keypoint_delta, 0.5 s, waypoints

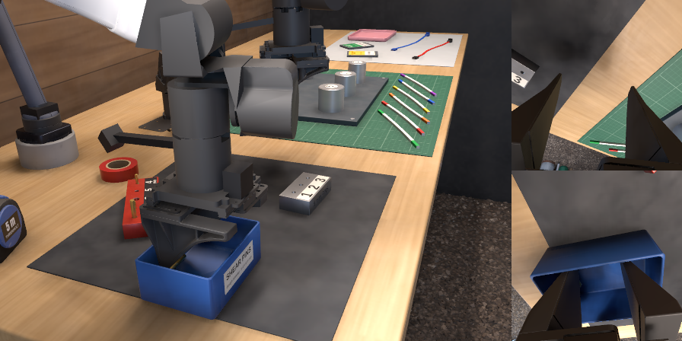R -100 307 479, -1 100 -1, 42 1 91, 46. L 10 229 792, 3 100 -1, -1 1 100, 75. Camera 1190, -1 41 91, 100 3 0

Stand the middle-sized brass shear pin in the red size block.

R500511500 L500500500500500500500500500
